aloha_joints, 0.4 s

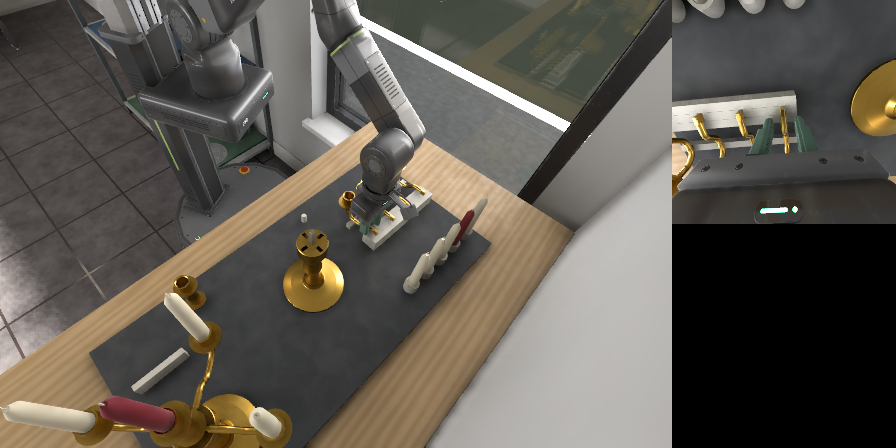R joints 20 61 69 0 50 7, 598 -266 63, 0 0 -100, -45 -89 0, 30. Torso joints 468. Camera 649 -738 742, -16 54 -83, 94 33 4
[0.349, 1.069, 1.207, -0.005, 0.867, 0.125, 0.27, 0.468]

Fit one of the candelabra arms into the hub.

[0.349, 1.074, 1.203, -0.005, 0.868, 0.126, 0.00, 0.468]
